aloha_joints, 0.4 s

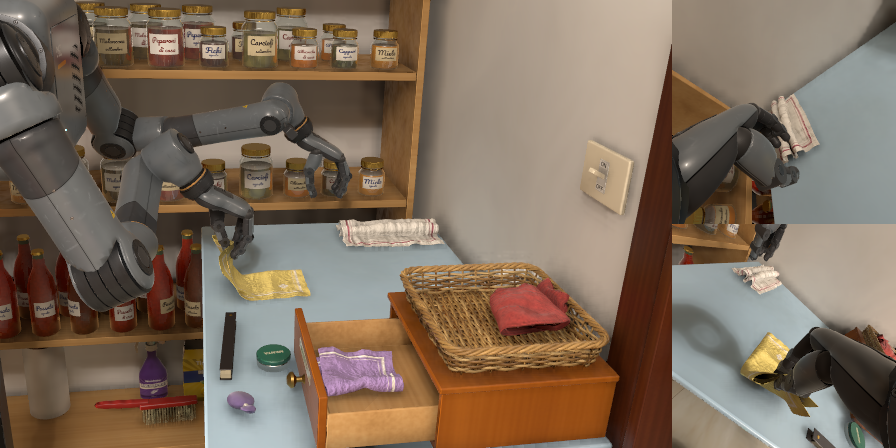R joints 25 9 -78 106 -12 -95 79, 373 130 87, 1 -1 -100, 100 9 1, 0, tips 16 39 125, 24 52 125, 6 50 126, -13 48 121. L joints 8 37 -10 105 23 -71 28, 586 344 126, 0 -1 -100, -99 -12 0, 40, tips 16 -19 123, 26 -75 125, 6 -76 125, -15 -76 121. Torso joints 689. Base. Camera 342 -1144 630, 17 92 -36, 99 -16 4
[0.146, 0.645, -0.179, 1.836, 0.394, -1.232, 0.490, 0.42, 0.016, -0.019, 0.123, 0.026, -0.075, 0.125, 0.006, -0.076, 0.125, -0.015, -0.076, 0.121, 0.439, 0.153, -1.365, 1.847, -0.207, -1.650, 1.387, 0.00, 0.016, 0.039, 0.125, 0.024, 0.052, 0.125, 0.006, 0.050, 0.126, -0.013, 0.048, 0.121, 0.689, 0.000, 0.000, 0.000]

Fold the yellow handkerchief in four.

[0.147, 0.646, -0.178, 1.837, 0.395, -1.234, 0.490, 0.42, 0.016, -0.019, 0.123, 0.026, -0.075, 0.125, 0.006, -0.075, 0.125, -0.015, -0.075, 0.121, 0.537, 0.080, -1.168, 1.734, 0.128, -1.695, 1.252, 0.00, 0.018, 0.054, 0.120, 0.023, 0.042, 0.121, 0.006, 0.044, 0.123, -0.012, 0.048, 0.121, 0.689, 0.000, 0.000, 0.000]
